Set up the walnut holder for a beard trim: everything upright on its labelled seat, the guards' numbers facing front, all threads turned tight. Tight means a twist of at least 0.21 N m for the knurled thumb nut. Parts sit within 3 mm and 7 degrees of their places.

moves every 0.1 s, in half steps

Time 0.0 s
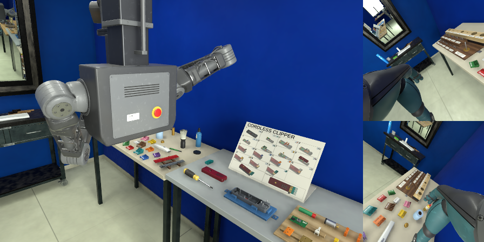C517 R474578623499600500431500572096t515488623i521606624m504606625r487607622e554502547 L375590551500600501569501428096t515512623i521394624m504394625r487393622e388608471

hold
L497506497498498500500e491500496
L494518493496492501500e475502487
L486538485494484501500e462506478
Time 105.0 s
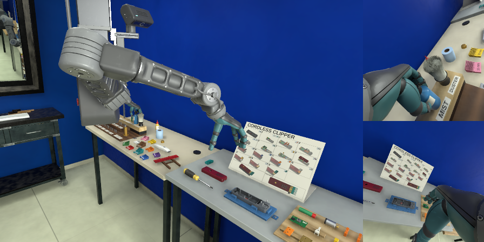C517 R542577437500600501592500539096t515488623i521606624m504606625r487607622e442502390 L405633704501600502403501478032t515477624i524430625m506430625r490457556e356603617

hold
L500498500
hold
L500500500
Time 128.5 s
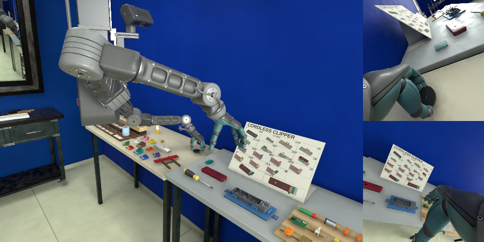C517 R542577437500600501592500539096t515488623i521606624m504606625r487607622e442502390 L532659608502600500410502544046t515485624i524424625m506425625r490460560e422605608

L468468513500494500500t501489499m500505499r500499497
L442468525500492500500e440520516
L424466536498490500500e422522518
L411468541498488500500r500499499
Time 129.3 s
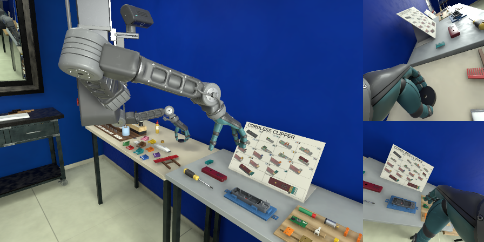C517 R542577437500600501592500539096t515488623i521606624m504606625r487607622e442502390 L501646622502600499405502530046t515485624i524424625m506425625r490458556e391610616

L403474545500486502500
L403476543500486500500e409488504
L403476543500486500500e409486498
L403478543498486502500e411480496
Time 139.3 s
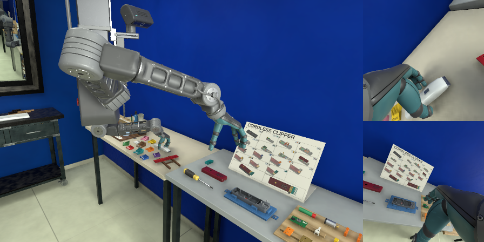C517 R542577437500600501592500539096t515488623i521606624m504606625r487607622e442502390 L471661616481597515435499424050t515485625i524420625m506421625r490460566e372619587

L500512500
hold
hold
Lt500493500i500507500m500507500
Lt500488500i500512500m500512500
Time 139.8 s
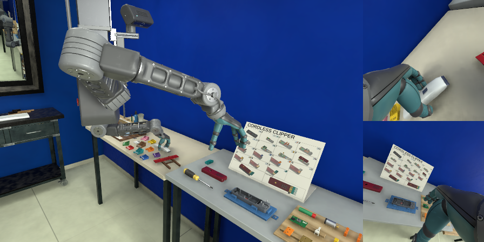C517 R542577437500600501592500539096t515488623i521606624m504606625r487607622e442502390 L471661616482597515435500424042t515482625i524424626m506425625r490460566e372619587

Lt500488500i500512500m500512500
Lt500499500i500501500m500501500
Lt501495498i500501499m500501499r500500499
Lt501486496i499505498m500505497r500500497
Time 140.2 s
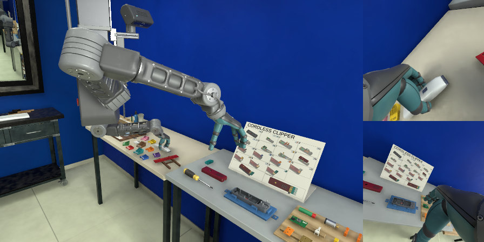C517 R542577437500600501592500539096t515488623i521606624m504606625r487607622e442502390 L471662616482597515435500424029t515475624i524430625m506430625r490460565e372619587

L500500500t502480494i499510498m500509497
Lm500509497r500500497
Lt501482495i499511498m499510497r500500497
hold
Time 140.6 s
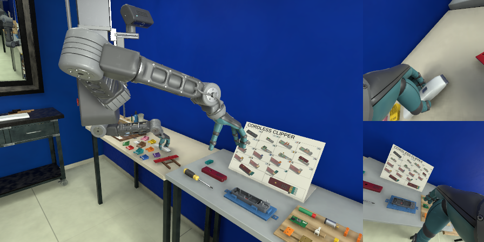C517 R542577437500600501592500539096t515488623i521606624m504606625r487607622e442502390 L471662616482597515435500424027t515473624i524431625m506432625r490460561e372619587

Lr500500497
L500498500
Lr500499497
hold
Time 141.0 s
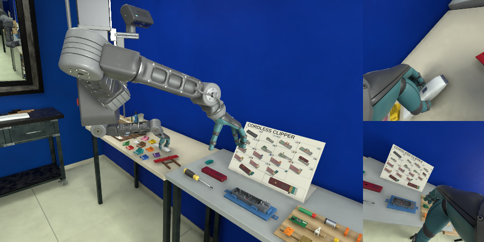C517 R542577437500600501592500539096t515488623i521606624m504606625r487607622e442502390 L471661616481597515435500424027t515474624i524432625m506432625r490459558e372619587

hold
Lm500509497r500499499
L500496500
L500490500
L499480504r500499499
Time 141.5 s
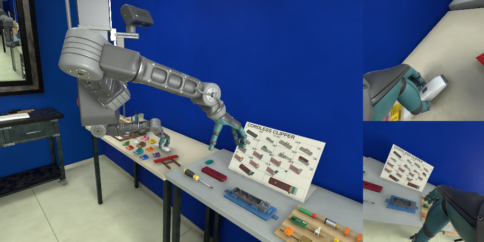C517 R542577437500600501592500539096t515488623i521606624m504606625r487607622e442502390 L471660616481597515435500424027t515474624i524432625m506432625r490458556e372619587

L498462517501496496500
L493446534501492494500
L487436558498486492500
L481434578497482488500e496494526
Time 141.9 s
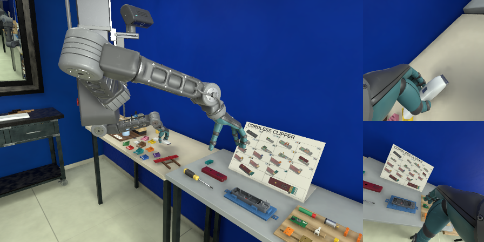C517 R542577437500600501592500539096t515488623i521606624m504606625r487607622e442502390 L469649625485598513441502420027t515474624i524432625m506432625r490457556e372619589

L479432589497480486500
L478432593497480486500
L478434593499478486500
L478434593499478486500
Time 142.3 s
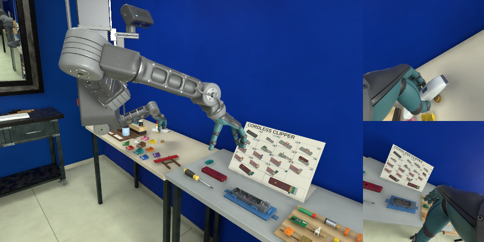C517 R542577437500600501592500539096t515488623i521606624m504606625r487607622e442502390 L465636643494599510454506411027t515474624i524432625m506432625r490457556e372618594

L478434593497480486500
L478432593497480486500e521494536
L476432594499478486500e523492538
L476434594499478486500e527492539
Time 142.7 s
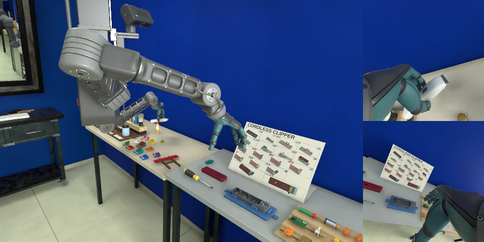C517 R542577437500600501592500539096t515488623i521606624m504606625r487607622e442502390 L460622663503600507468508405027t515474624i524432625m506432625r490457556e376617601

L476434592499478486500e532490540
L478434593499478486500e535486545
L476434594499478486500
L478434591497480486500
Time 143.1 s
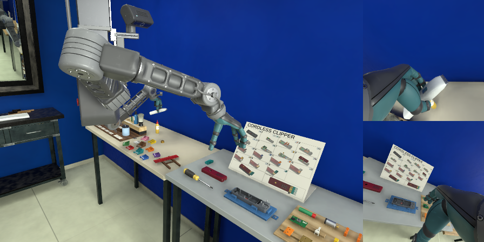C517 R542577437500600501592500539096t515488623i521606624m504606625r487607622e442503390 L456610680511599506482508402027t515474624i524432625m506432625r490457556e383614609

L479436587497480488500
L479442581499480488500
L483456561500486490500
L490472539501492494500
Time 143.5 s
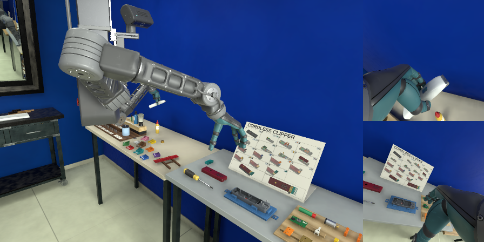C517 R542577437500600501592500539096t515488623i521606624m504606625r487607622e442502390 L452598697520598506496507400027t515474624i524432625m506432625r490457556e390609619

L496486517
L499496506500498500500
hold
L500498500
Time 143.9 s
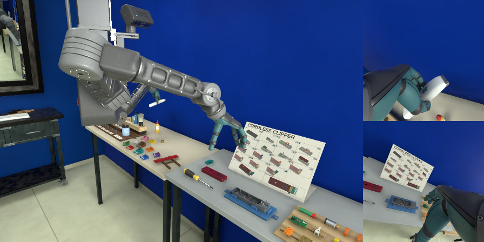C517 R542577437500600501592500539096t515488623i521606624m504606625r487607622e442502390 L452597698520598506497507400027t515474624i524432625m506432625r490457556e391608620

B500501502
B497509513
B492521530
B488533547
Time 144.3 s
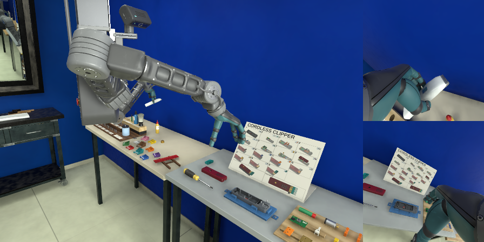C517 R542577449500600501590500544096t515488623i521606624m504606625r487607622e444503394 L438597704519598507503507400027t515474624i524432625m506432625r490457556e384608623

B487539555
B489537552
B493527538
B497513519
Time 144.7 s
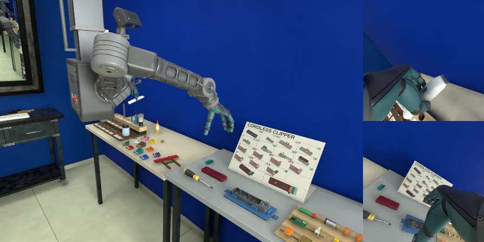C517 R540578478499600501584500555096t515488623i521606624m504606625r487607622e451502413 L405596718518598510515507401027t515474624i524432625m506432625r490457556e359608630

hold
hold
hold
Lt500482495i499510497
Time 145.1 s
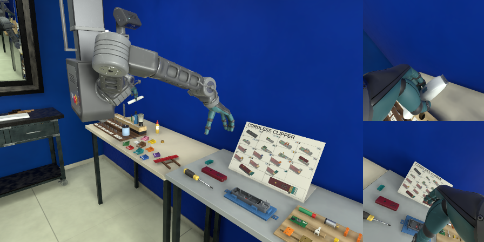C517 R540577479500600501583500555096t515488623i521606624m504606625r487607622e451502414 L404597718518598510516507402027t515474624i524432625m506432625r490457556e358608630

hold
hold
L492494508501496496500
L479488517502492491500
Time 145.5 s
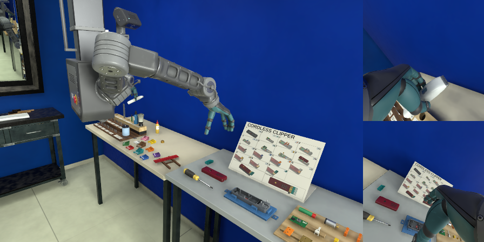C517 R540577479500600501583500556096t515488623i521606624m504606625r487607622e451502414 L402596719520597511518507402027t513474624i524432625m506432625r490457556e358608630

L462480531505488485500
L448474543505482478500
L437470549506480474500t503481495
L436470553506478474500
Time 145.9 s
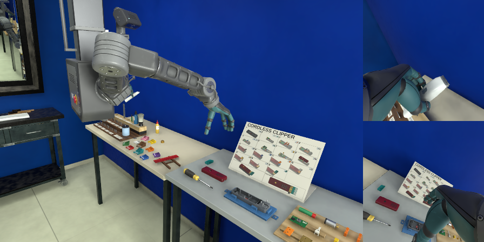C517 R540577479500600501583500556096t515488623i521606624m504606625r487607622e451503414 L392591728533593517531507405027t514474624i524432625m506432625r490457556e359607632

L434472554506476474500
L436476553506476474500
L436484552508478473500
L436490552508478473500
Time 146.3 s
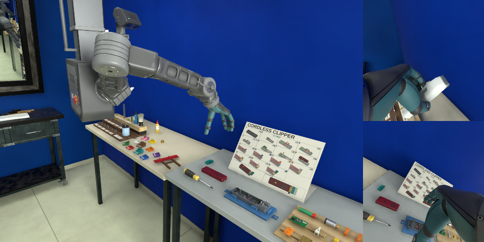C517 R540577479500600501583500556096t515488623i521606624m504606625r487607622e451503414 L379586740547584528547503412027t514474624i524432625m506432625r490457556e361605635

L436494552506476474500
L436500553506476474500e501490514
L438516551506478474500
L439532547506478474500
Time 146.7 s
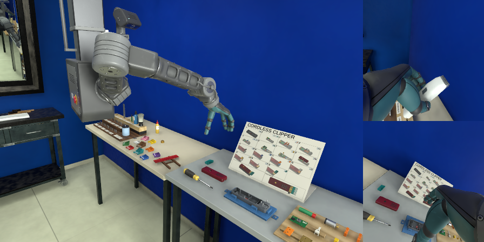C517 R540577479500600501583500556096t515488623i521606624m504606625r487607622e451503414 L366587751557572539560496420027t514474624i524432625m506432625r490457556e361603637

L445554545507478476500
L449570545507480478500
L448580543505480478500
L448582541505480478500
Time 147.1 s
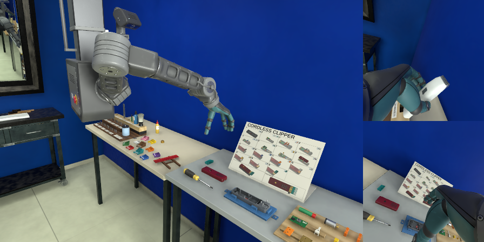C517 R540577479500600501583500556096t515488623i521606624m504606625r487607622e451503414 L357599760561562549568489428027t514474624i524432625m506432625r490457556e363604637

L450584542505480478500
L452584540505482478500t504481494
L459578534504484483500
L467568526503486487500
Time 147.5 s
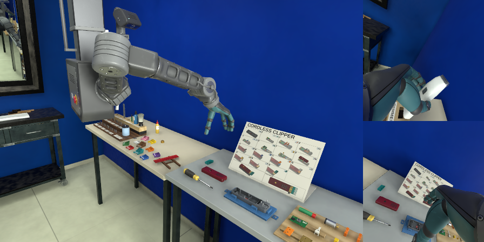C517 R540577479500600501583500556096t515488623i521606624m504606625r487607622e451503414 L346618769563550559575479437027t515474624i524432625m506432625r490457556e362602639

L481548517503492493500
L492530508502496498500
hold
L500504500
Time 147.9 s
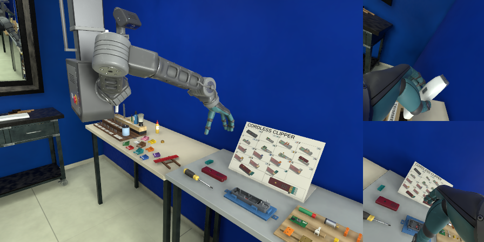C517 R540577479500600501583500556096t515488623i521606624m504606625r487607622e451503414 L345623771563548561576478439027t515474624i524432625m506432625r490457556e361602640

hold
hold
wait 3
L502498502
hold
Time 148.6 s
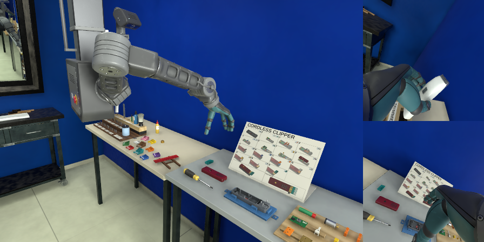C517 R540577479500600501583500556096t515488623i521606624m504606625r487607622e451503414 L345623771563548561576478439027t515474624i524432625m506432625r490457556e361602639

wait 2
Lt502481495
L500504500
L498508498498502502500
L498512498
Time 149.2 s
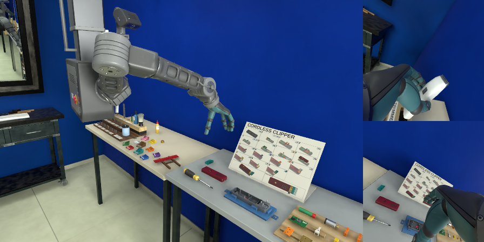C517 R540577479500600501583500556096t515488623i521606624m504606625r487607622e451503414 L345624771563549561576478439027t515474624i524432625m506432625r490457556e361602639

L498510498498502502500
L500510500
L500510500498500502500
L500512500
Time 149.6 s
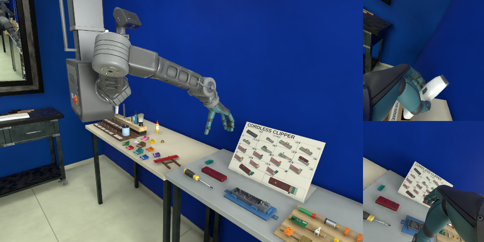C517 R540577479500600501583500556096t515488623i521606624m504606625r487607622e451503414 L345627770563550560576479438027t515474624i524432625m506432625r490457556e360602639

L500510500
L500510502502502500500
L500508500506502499500
L499506496512502499500
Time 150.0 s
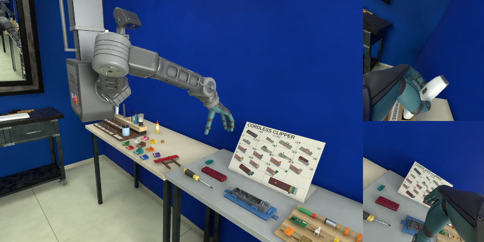C517 R540577479500600501583500556096t515488623i521606624m504606625r487607622e451503414 L345629771563549560575480437027t515474624i524432625m506432625r490457556e359602639

L500506490516502500500
L499506488518502500500
L499506488516502500500
L499506488516502498500
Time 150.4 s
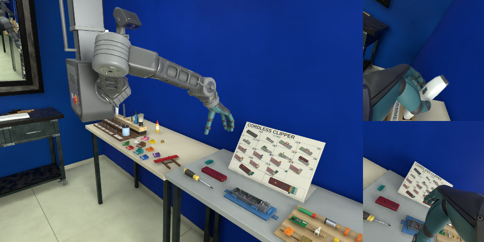C517 R540577479500600501583500556096t515488623i521606624m504606625r487607622e451503414 L345630769564542565575488434027t515474624i524432625m506432625r490457556e358605635

L499506488516502498500
L499508488516502498500
L500506490515500501500
L500506490514500499500
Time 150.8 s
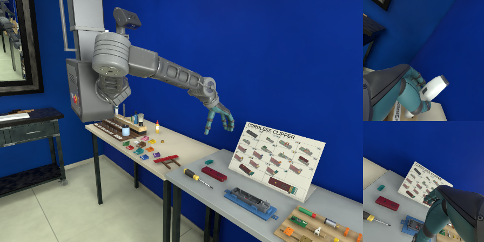C517 R540577479500600501583500556096t515488623i521606624m504606625r487607622e451503414 L345631766565534568574495433027t515474624i524432625m506432625r490457556e356608630

L502508489514500499500
L500512490512500499500
L498512492510500500500e475504487
L499510496e478500493
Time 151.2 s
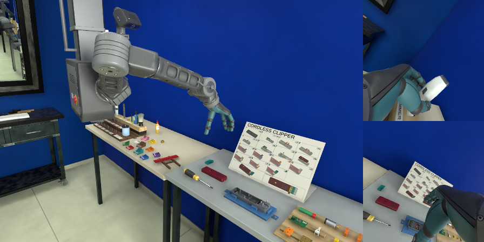C517 R540577479500600501583500556096t515488623i521606624m504606625r487607622e451503414 L345633764565528571574500433027t515474624i524432625m506432625r490457556e352610627

L498510498
L500510502
L500512500
L500510500
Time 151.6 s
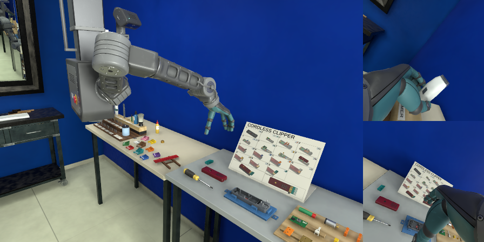C517 R540577479500600501583500556096t515488623i521606624m504606625r487607622e451502414 L345635764565527571574501433027t515474624i524432625m506432625r490457556e350609627

L500512500
L500512500
L500510500
hold
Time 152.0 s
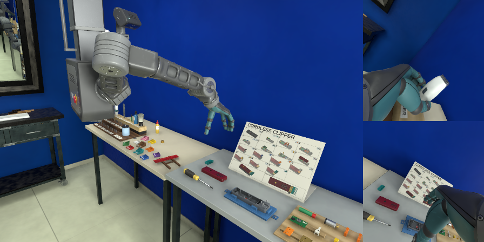C517 R540577479500600501583500556096t515488623i521606624m504606625r487607622e451502414 L345637764565527571574501433027t515474624i524432625m506432625r490457556e349609627

L500506500
Lt500481494
hold
L500500500500500500500
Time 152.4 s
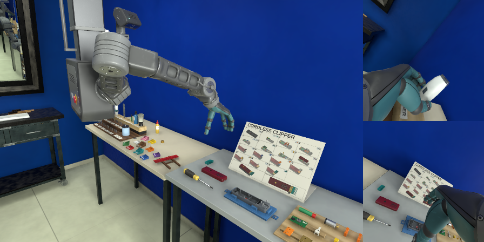C517 R540577479500600501583500556096t515488623i521606624m504606625r487607622e451502414 L344637765565527571574501433027t516474624i524432625m506432625r490457556e349609627

hold
hold
hold
L500500500
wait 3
Lt500483496i499509498m500507498
L500502500t500492498i499504499m500503499
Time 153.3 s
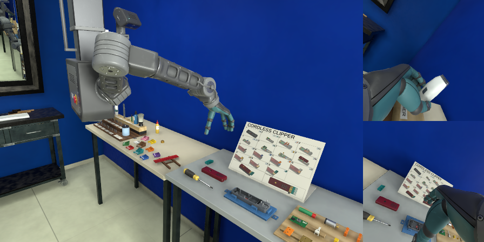C517 R540577479500600501583500556096t515488623i521606624m504606625r487607622e451502414 L344637765565527571574501433027t515474624i524432625m506432625r490457556e349609627

L502504498t500501500i500499500m500499500
L502506498t500502500i500497500m500497500
Lt500504500i500496500m500496500
Lt500510500i500490500m500490500r500501503
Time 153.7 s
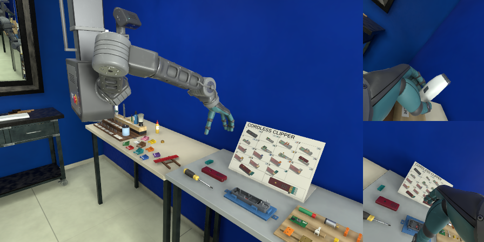C517 R540577479500600501583500556096t515488623i521606624m504606625r487607622e451502414 L345638764565527571574501433035t515478624i524428625m506428625r490457556e350609627

Li500492500r500501505
Lr500501505
Lr500501506
Lr500501505
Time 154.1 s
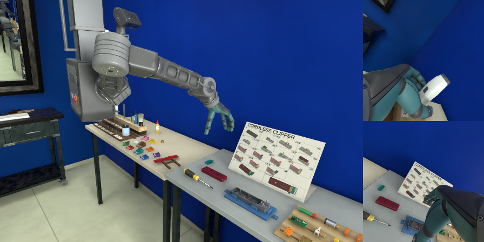C517 R540577479500600501583500556096t515488623i521606624m504606625r487607622e451502414 L345638764565527571574501433050t515486624i524421625m506421625r490459563e350609627

Lr500501504
hold
hold
L497498497
L494494491
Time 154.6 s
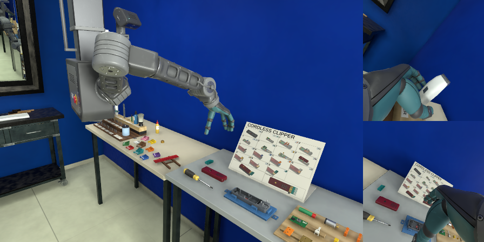C517 R540577479500600501583500556096t515488623i521606624m504606625r487607622e451502414 L344637764565527571574501433050t515486624i524421625m506421625r490460566e349609627

L483490481
L475484473
L476472468498502500500
L483458469
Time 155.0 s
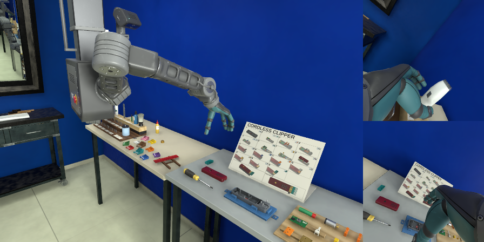C517 R540577479500600501583500556096t515488623i521606624m504606625r487607622e451502414 L340634759565527571574501432050t515486624i524421625m506421625r490460566e347612621

L497436476498502502500
L512416483497502505500
L529406485494502510500e549508497
L539408483492504512500e554506502
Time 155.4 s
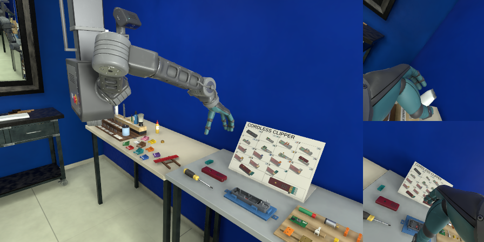C517 R540577479500600501583500556096t515488623i521606624m504606625r487607622e451502414 L342618755565532569573502431050t515486624i524421625m506421625r490460566e353614618

L556420475489506515500e551504499
L570434466486506518500e546504494
L585448460484508522500e544504488
L591462459483508524500e542504488
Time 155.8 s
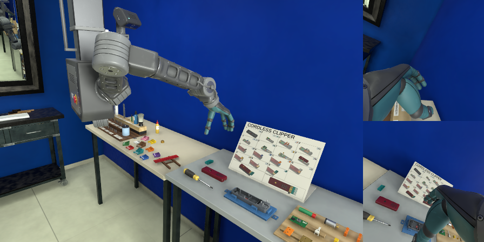C517 R540577479500600501583500556096t515488623i521606624m504606625r487607622e451502414 L355604748562546563570504428050t515486624i524421625m506421625r490460566e363615617

L595474458483510524500
L598482455481510525500
L598496455481510525500e509506486
L597506455481510525500e468508487
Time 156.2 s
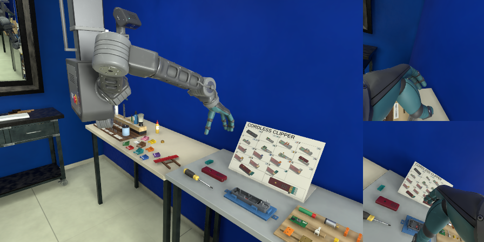C517 R540577479500600501583500556096t515488623i521606624m504606625r487607622e451502414 L375601738556564553564506424050t515486624i524421625m506421625r490460566e370616614

L589522457483508524500e439506493
L581534461484508522500e444502498
L567538468486508518500e467500499
L547528479490506510500e478498503
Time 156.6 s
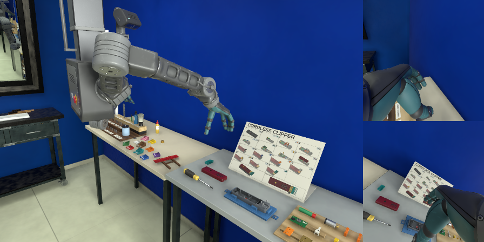C517 R540577479500600501583500556096t515488623i521606624m504606625r487607622e451503414 L392607729547578542559507420050t515486624i524421625m506421625r490460566e360617612

L523514491495502505500e482498504
L507506496
hold
hold
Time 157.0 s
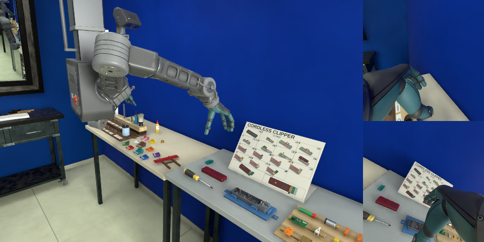C517 R540577479500600501583500556096t515488623i521606624m504606625r487607622e451502414 L395609728546580540558507419050t515486624i524421625m506421625r490460566e358617613

hold
hold
hold
L498500500
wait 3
R500498500
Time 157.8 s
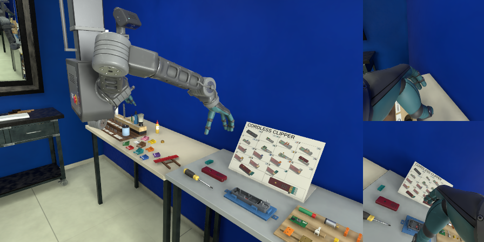C517 R540577479500600501583500556096t515488623i521606624m504606625r487607622e451502414 L394609728546580540558507419050t515486624i524421625m506421625r490460566e358617613

R500490500e500490500 L500490500e498490500
R500476500e500474500 L500476500e498474500
R500462500e500460500 L500460500e500460500
R500450500e498456500 L500452500e500454502
